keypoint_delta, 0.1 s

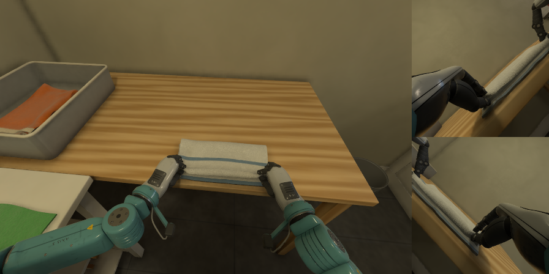R 170 465 295, -12 70 70, -13 -71 69, 1, tips 18 36 125, 22 53 126, 2 50 126. L -77 465 321, 26 71 65, -27 71 -66, 2, tips 18 -33 125, 22 -50 126, 7 -49 126. Base. Head 6 46. Camera 495, 0 72 70, 100 0 0

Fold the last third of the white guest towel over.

R500500498499497503501503497t501530486i497477489m503489494 L500501496501495505499501499t500469487i496521489m498512493 B500500500 E500500
